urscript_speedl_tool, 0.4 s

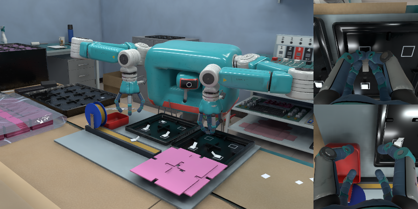R -103 389 1114, 0 100 1, 9 1 -100, 59, tips 0 -37 123, 37 0 123, 0 36 123, -36 0 123. L 214 419 998, 10 99 11, 99 -10 7, 13, tips 0 8 122, 6 0 123, 0 -18 124, -16 0 124. Base. Camera 1219, 1 31 95, 100 -2 0

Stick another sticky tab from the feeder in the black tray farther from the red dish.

speedl(in_tool([0.000, 0.000, 0.000, 0.00, 0.00, 0.00]), a=5) # right
rq_move(134) # right
set_thumb([0.000, 0.000, 0.000]) # right
set_index([0.000, 0.000, 0.000]) # right
set_middle([0.000, 0.000, 0.000]) # right
set_ring([0.000, 0.000, 0.000]) # right
speedl(in_tool([0.002, -0.003, 0.065, 0.01, -0.01, 0.04]), a=5) # left
rq_move(255) # left
set_thumb([0.000, 0.000, 0.000]) # left
set_index([0.000, 0.000, 0.000]) # left
set_middle([0.000, 0.000, 0.000]) # left
set_ring([0.000, 0.000, 0.000]) # left
set_base([0.000, 0.000, 0.000])
